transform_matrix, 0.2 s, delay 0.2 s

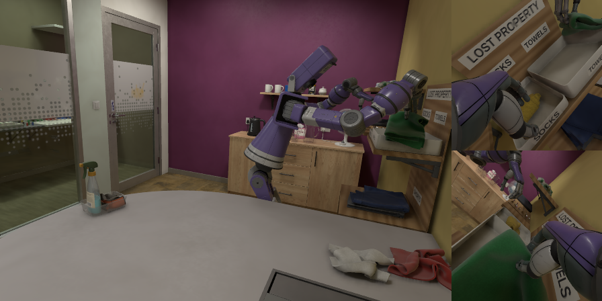R 568 -216 523, 27 22 -94, 23 93 28, 4, tips 23 39 124, 20 61 126, 4 54 124, -13 52 122. L 497 151 502, 15 -9 -98, -83 52 -18, 46, tips 15 -16 124, 21 -78 125, 4 -77 126, -13 -78 121. Base. Camera -28 -1656 617, -18 96 -22, 98 20 4
right matrix: -0.936 0.228 0.267 0.568 0.289 0.932 0.218 -0.216 -0.200 0.281 -0.939 0.523; gripper: 0.004; thumb: 0.023 0.039 0.124; index: 0.020 0.061 0.126; middle: 0.004 0.054 0.124; ring: -0.013 0.052 0.122
left matrix: -0.532 -0.833 0.152 0.497 -0.847 0.524 -0.092 0.151 -0.003 -0.177 -0.984 0.502; gripper: 0.046; thumb: 0.015 -0.016 0.124; index: 0.021 -0.078 0.125; middle: 0.004 -0.077 0.126; ring: -0.013 -0.078 0.121
base: 0.000 0.000 0.000

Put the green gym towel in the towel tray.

right matrix: -0.946 0.198 0.256 0.580 0.251 0.948 0.195 -0.174 -0.204 0.248 -0.947 0.495; gripper: 0.000; thumb: 0.018 0.056 0.118; index: 0.021 0.046 0.121; middle: 0.005 0.051 0.123; ring: -0.013 0.051 0.122
left matrix: -0.532 -0.833 0.152 0.497 -0.846 0.524 -0.093 0.151 -0.003 -0.178 -0.984 0.502; gripper: 0.047; thumb: 0.015 -0.017 0.124; index: 0.021 -0.077 0.125; ring: -0.013 -0.077 0.121
